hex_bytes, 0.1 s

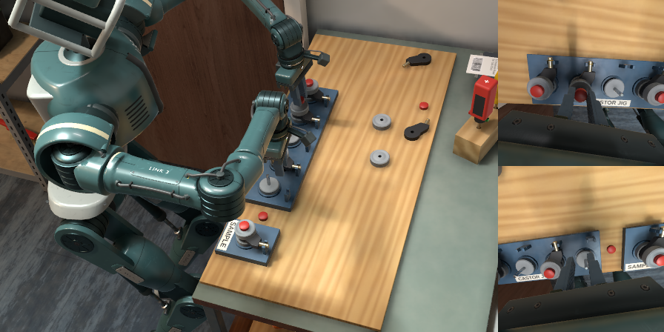R -82 1270 1087, 1 100 0, -27 0 -96, 24. L -25 1280 1330, 9 100 -5, -51 1 -86, 23. Base. Camera 1390, -9 75 65, 99 12 0

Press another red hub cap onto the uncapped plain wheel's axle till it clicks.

800800800800800800C8C7F7802821800800800FEC800800800
